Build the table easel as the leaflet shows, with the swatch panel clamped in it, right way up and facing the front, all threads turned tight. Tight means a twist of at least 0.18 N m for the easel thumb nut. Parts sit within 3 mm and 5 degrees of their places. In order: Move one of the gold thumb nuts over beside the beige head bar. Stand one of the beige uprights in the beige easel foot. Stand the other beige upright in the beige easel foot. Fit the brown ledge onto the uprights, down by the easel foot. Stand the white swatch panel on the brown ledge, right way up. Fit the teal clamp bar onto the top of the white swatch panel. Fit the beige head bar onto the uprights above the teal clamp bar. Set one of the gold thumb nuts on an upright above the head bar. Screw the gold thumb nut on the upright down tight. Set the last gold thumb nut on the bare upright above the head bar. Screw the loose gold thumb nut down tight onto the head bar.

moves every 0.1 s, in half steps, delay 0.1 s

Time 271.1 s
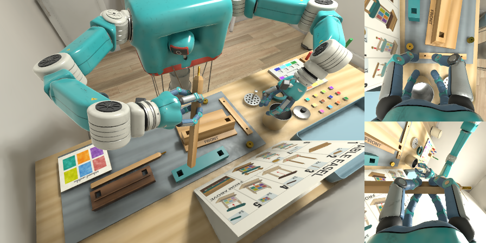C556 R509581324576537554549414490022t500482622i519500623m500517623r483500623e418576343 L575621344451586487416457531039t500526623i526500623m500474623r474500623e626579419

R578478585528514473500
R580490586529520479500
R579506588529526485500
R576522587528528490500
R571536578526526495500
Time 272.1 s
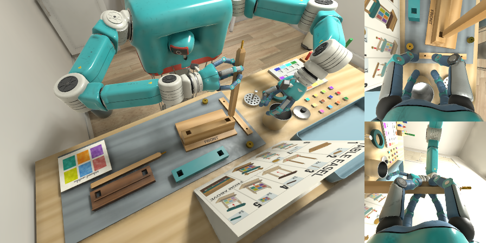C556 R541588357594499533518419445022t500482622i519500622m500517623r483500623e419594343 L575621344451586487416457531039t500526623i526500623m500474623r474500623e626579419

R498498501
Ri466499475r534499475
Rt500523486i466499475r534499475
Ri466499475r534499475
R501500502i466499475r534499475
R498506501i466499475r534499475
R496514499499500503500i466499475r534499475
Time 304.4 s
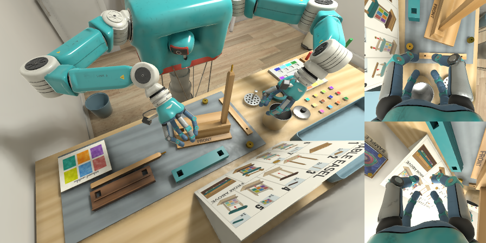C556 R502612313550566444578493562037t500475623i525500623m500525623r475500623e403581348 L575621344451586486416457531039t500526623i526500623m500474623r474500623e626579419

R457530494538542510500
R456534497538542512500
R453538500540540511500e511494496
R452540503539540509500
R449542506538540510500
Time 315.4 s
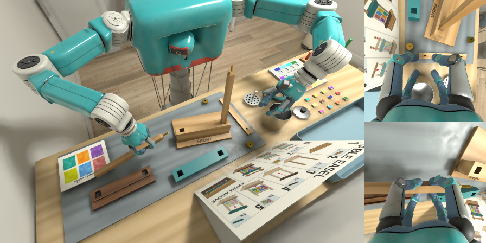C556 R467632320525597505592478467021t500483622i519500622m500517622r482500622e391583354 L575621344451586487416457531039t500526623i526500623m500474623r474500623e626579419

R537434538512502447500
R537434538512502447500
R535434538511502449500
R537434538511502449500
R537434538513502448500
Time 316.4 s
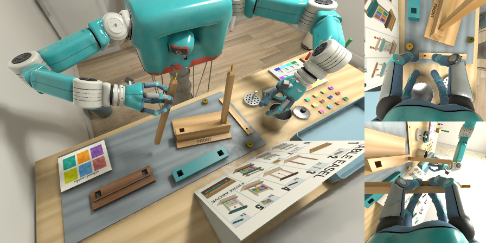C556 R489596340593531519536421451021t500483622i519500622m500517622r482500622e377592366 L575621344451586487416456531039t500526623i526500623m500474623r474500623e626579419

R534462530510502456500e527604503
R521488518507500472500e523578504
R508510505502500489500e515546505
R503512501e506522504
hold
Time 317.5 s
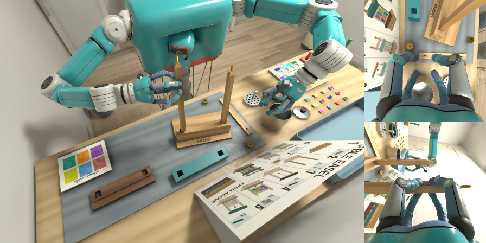C556 R496590346598499519510418444021t500483622i519500622m500517622r482500622e383614368 L575621344451586486416457531039t500526623i526500623m500474623r474500623e626579419

R494506506504502501500m502466475
Rm502466475
Rm502466475
Rm502466475
Rm502466475
R498498501i469500479m502466475
Rm502466475
R498500501m502466475
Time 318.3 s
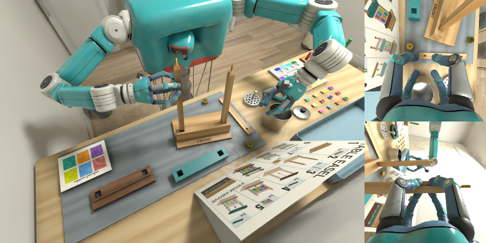C556 R495592347598499518510419442021t500483622i519500622m500517622r482500622e381614369 L575621344451586486416457531039t500526623i526500623m500474623r474500623e626579419

R498506501m502466475
R498510501m502466475
R498510501m502466475
R500510500m502466475
R500508500m502466475
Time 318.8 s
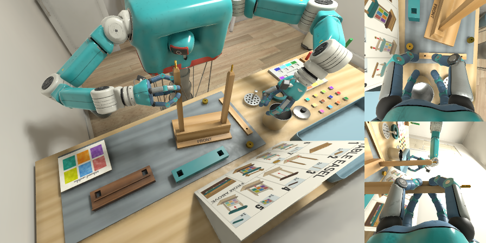C556 R495594346598499518510419442021t500483622i519500622m500517622r482500622e381616370 L575621344451586486416457531039t500526623i526500623m500474623r474500623e626579419

R498504501m502466475
R498500501m502466475
Rm502466475
Rm502466475
Rm502466475
R499498503m502466475
R501502502m503466475
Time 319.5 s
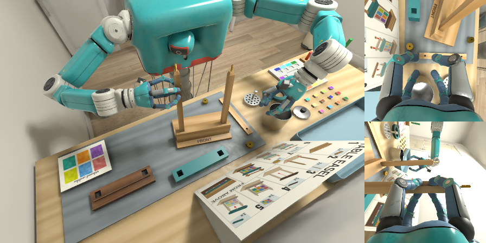C556 R495595346598499518510419442021t500483622i519500622m500517622r482500622e382617370 L575621344451586486416457531039t500526623i526500623m500474623r474500623e626579419

R500508500m503466475
R499516498m503466475r535500474
R499522498m503466475
R499526498t501525484i469500480m503466475
R499526498t501525484m503466475
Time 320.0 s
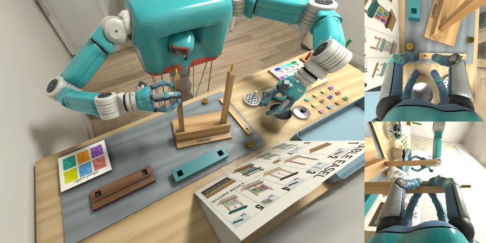C556 R495600345598499518509419442021t500483622i519500622m500517622r482500622e382620371 L575621344451586486416457531039t500526623i526500623m500474623r474500623e626579419

R500518500t501525484m503466475
R500510500m503466475
R500504500501500502500t501525484m503466475
Rt501525484m503466475
Rt501525484m503466475
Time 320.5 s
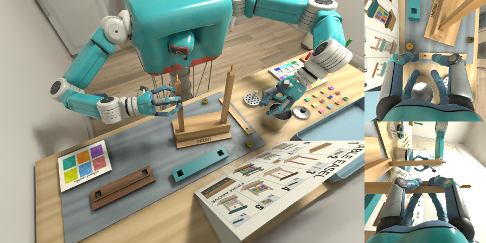C556 R495604345598499518510419442021t500483622i519500622m500517622r482500622e383623373 L575621344451586486416457531039t500526623i526500623m500474623r474500623e626579419

Rt501525484m503466475
Rt501519489i475500486m502473483r528500482
Rt500507497i491500497m501490496r511500496
Rt500499500i501500500m500501500r499500500
Rt500498500i502500500m500502500r498500500
R498500501500500500500t500497500i503500500m500503500r497500500
Rt500497500i504500500m500503500r496500500
Rt500487500i513500500m500514500r487500500
Rt500483500i515500500m500516500r483500500
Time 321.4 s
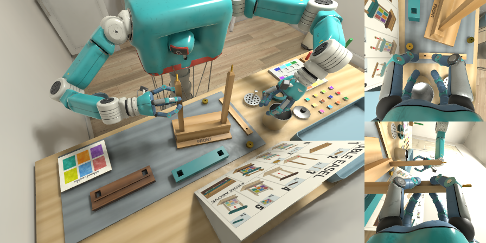C556 R495604345598499518510419442029t500479623i523500623m500521623r478500623e383623373 L575621344451586487416457531039t500526623i526500623m500474623r474500623e626579419

Rt500487500i511500500m500513500r487500500
Rt500494500r493500500
Rt500499500r498500500
hold
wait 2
R489496500t500492500i509500500m500509500r492500500
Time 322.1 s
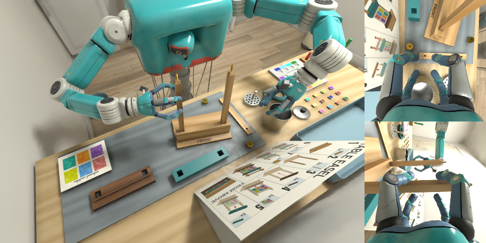C556 R495604345598499518510419442060t500463623i536500623m500536623r463500623e383623373 L575621344451586486416457531039t500526623i526500623m500474623r474500623e626579419

R476496498t500483500i517500500m500517500r483500500
R456498495t500477500i525500500m500524500r476500500e477494523
R441500490499500503500t500478500i525500500m500525500r475500500e470488528
R432508478498500511500e467474520
R434518464494498525500t500490499m500509499r491500499
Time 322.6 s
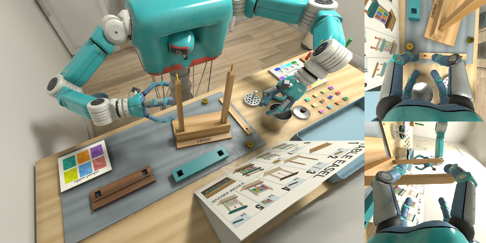C556 R486604343598500518510419442103t500441623i558500624m500558624r442500624e378622377 L575621344451586486416457531039t500526623i526500623m500474623r474500623e626579419

R444528452490496538500
R457534445489496546500t500497500
R462536443489498551500t500500501
R462538442489498551500t500501500
R462538442489496551500t500501500
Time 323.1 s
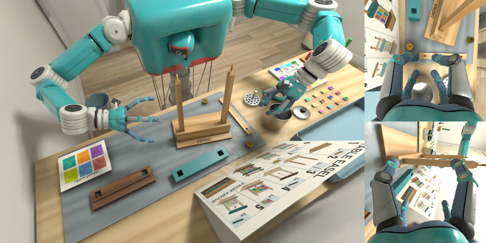C556 R472613330592536518540423450122t500431623i567500623m500567623r433500623e375607373 L575621344451586486416457531039t500526623i526500623m500474623r474500623e626579419

R464538443487496552500
R464538443487498552500
R464538443489498551500
R464538443489498553500
R465538445488498553500
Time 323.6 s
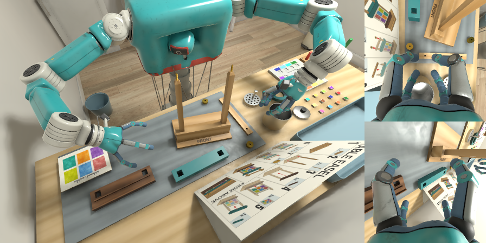C556 R462626313564575514573445459121t500432623i567500623m500567623r433500623e383597362 L575621344451586486416457531039t500526623i526500623m500474623r474500623e626579419

R465538445487496552500
R465540445489496551500
R465540445489498551500
R468538446488498549500
R474528458488496538500
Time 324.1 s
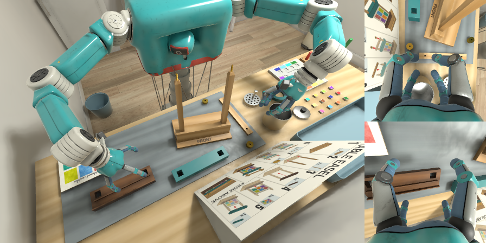C556 R451638297521598505592482465121t500432623i567500623m500567623r433500623e397594352 L575621344451586486416457531039t500526623i526500623m500474623r474500623e626579419

R482516475492498524500
R490506489496500512500
hold
hold
hold
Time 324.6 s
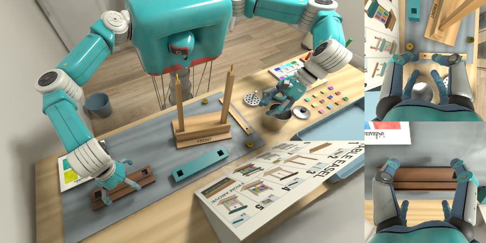C556 R447643289501600500594499467121t500432623i567500623m500567623r433500623e403593348 L575621344451586486416457531039t500526623i526500623m500474623r474500623e626579419

R503506501
R506516500e506502498
R506528500
R508534497
R504534501
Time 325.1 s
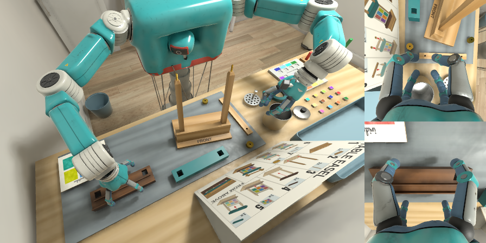C556 R448648289501600500594499467121t500432623i567500623m500567623r433500623e404594348 L575621344451586486416457531039t500526623i526500623m500474623r474500623e626579419

R500528500
R499520503
R499510503
R501502502
hold
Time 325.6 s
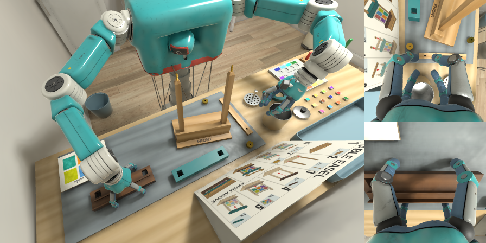C556 R448654289501600500594499466121t500432623i567500623m500567623r433500623e405598348 L575621344451586487416457531039t500526623i526500623m500474623r474500623e626579419

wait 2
Rt500505500i495500500m500495500r505500500
hold
Rt500505500m500495500r505500500
Rt500503500i496500500m500495500r505500500
Ri496500500m500495500r505500500
Rt500502500i496500500m500495500r505500500
Rt500503500i496500500m500495500r505500500
Rt500503500i496500500m500495500r505500500
Rt500503500i496500500m500495500r505500500
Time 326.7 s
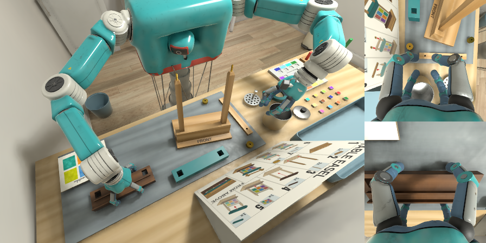C556 R448654289501600500594499466100t500441623i557500623m500555623r445500623e406598348 L575621344451586486416457531039t500526623i526500623m500474623r474500623e626579419

Rt500503500i495500500m500495500r505500500
Rt500504500i495500500m500495500r505500500
Rt500504500i495500500m500495500r505500500
Rt500504500i501500500m500500501r501500500
Rt500505500i491500500m500490500r509500500
Rt500517500i473500498m500473497r526500497
Rt500528497i458500491m500458489r541500490
Rt500530495i456500488m500457487r542500487
hold
Rt500529495
Ri457500489r541500488
hold
Re499488498
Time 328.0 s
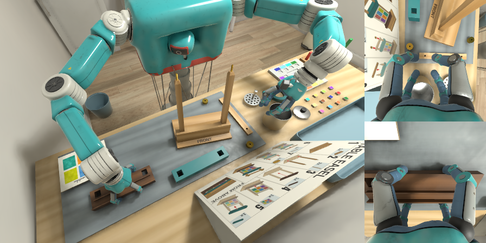C556 R448654289501600500594499466087t500448623i551500623m500549623r452500623e406598348 L575621344451586487416457531039t500526623i526500623m500474623r474500623e626579419

Re499474496
R500496500e501464496
Re504460494
Re505456496
R498496501e507460495
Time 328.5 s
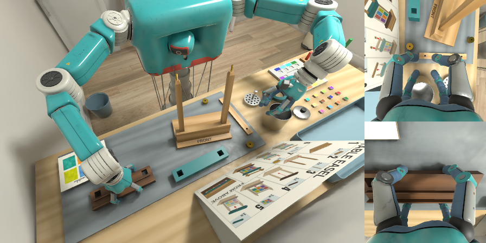C556 R449654289501600500594499466087t500448623i551500623m500549623r452500623e406591347 L575621344451586486416457531039t500526623i526500623m500474623r474500623e626579419

Re508460497
R500494500498498501500e511460496
Re513466495
Re515466495
Re518466496 Le499502498
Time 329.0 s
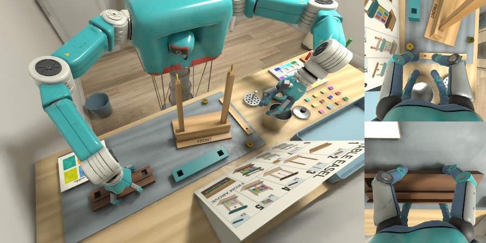C556 R448654289501600500594499467087t500448623i551500623m500549623r452500623e408580346 L575621344451586486416457531039t500526623i526500623m500474623r474500623e626579419

R500494500e520466497
Re523464498
Re521470499
R501494502e522470501
Re527470499
